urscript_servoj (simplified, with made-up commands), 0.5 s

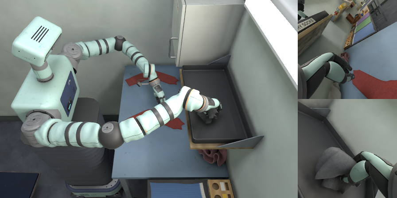R joints 102 38 -76 46 101 -60 35, 733 -132 379, 20 6 -98, 95 25 21, 15, tips 11 23 105, 18 49 107, 3 51 106. L joints 65 55 -64 100 86 -47 17, 531 93 160, 9 -12 -99, -59 80 -15, 9, tips 13 -29 104, 18 -50 105, 3 -50 105. Torso joints 286. Base. Camera 485 -621 1072, -2 63 -77, 100 0 -2
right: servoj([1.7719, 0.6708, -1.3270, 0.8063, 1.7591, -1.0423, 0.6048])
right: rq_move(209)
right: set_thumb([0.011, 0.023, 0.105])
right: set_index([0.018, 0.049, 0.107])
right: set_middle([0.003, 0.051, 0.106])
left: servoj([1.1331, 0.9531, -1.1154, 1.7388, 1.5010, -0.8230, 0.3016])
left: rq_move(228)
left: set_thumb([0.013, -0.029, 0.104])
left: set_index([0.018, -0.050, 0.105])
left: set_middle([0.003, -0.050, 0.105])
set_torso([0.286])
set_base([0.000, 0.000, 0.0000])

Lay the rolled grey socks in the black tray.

right: servoj([1.7648, 0.5685, -1.3084, 0.6252, 1.7608, -1.0135, 0.5145])
right: rq_move(255)
right: set_thumb([0.013, 0.028, 0.104])
right: set_index([0.018, 0.045, 0.105])
right: set_middle([0.004, 0.047, 0.104])
left: rq_move(226)
left: set_thumb([0.013, -0.028, 0.104])
set_base([0.000, 0.000, -0.0001])
